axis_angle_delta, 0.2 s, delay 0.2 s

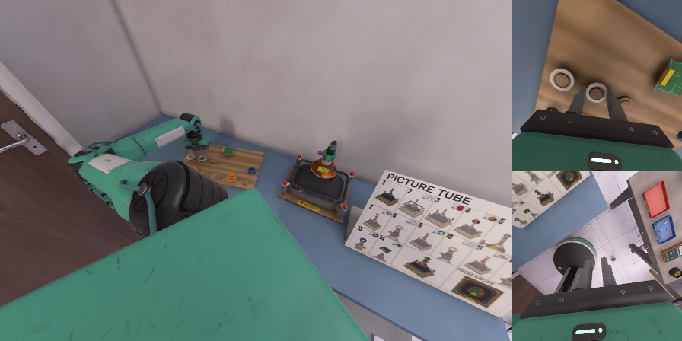R 454 -291 339, 1 0 -100, 17 -99 0, 18. L 192 791 30, 1 0 -100, 87 -49 1, 40. Base. Head 59 47. Camera 93 69 643, 35 58 -73, 86 -52 0

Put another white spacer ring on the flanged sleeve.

right position: 0.0 0.0 0.0
left position: 0.1 -0.1 0.5; rotation: 0.70 -0.70 -0.11 0.1; gripper: 3.0
base: 0.0 0.0 0.0
head: -0.2 0.0
